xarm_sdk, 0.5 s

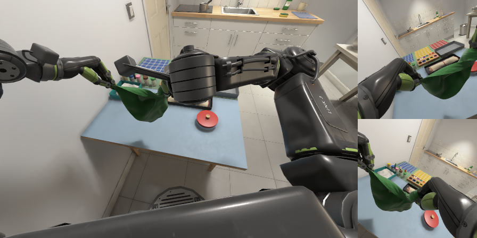R 405 -7 319, 27 25 -93, 96 -17 23, 0, tips 9 47 122, 22 49 125, 1 52 127, -13 47 122, -28 49 110. L 469 172 323, 11 -37 -92, -91 33 -24, 0, tips 13 -45 124, 22 -49 125, 5 -51 127, -12 -47 122, -28 -49 109. Base. Camera 97 -9 578, 60 -9 -79, -14 -99 0
right.set_servo_cartesian([404.7, -7.4, 319.2, 165.8, -16.6, 83.8])
right.set_gripper_position(0)
right.move_thumb(9.1, 47.3, 122.2)
right.move_index(21.8, 49.2, 125.3)
right.move_middle(0.7, 52.2, 127.3)
right.move_ring(-12.6, 47.0, 121.9)
right.move_little(-27.9, 48.9, 109.6)
left.set_servo_cartesian([468.6, 171.6, 323.2, -165.4, -17.6, -114.4])
left.set_gripper_position(0)
left.move_thumb(12.9, -45.1, 123.6)
left.move_index(22.1, -48.8, 125.2)
left.move_middle(5.4, -50.6, 126.8)
left.move_ring(-12.3, -47.3, 121.9)
left.move_little(-27.5, -48.8, 109.1)
base.move(0.0, 0.0, 0.0)

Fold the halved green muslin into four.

right.set_servo_cartesian([404.7, -7.5, 319.4, 165.8, -16.6, 83.7])
right.move_thumb(20.2, 80.3, 102.5)
right.move_index(18.6, 26.0, 113.8)
right.move_middle(5.3, 36.7, 118.5)
left.set_servo_cartesian([468.6, 171.8, 323.3, -165.4, -17.5, -114.4])
left.move_thumb(20.0, -80.6, 102.7)
left.move_index(18.1, -26.9, 113.8)
left.move_middle(4.8, -36.9, 119.3)
left.move_ring(-12.3, -48.0, 121.9)
left.move_little(-27.5, -48.7, 109.1)
base.move(0.1, 0.0, 0.0)
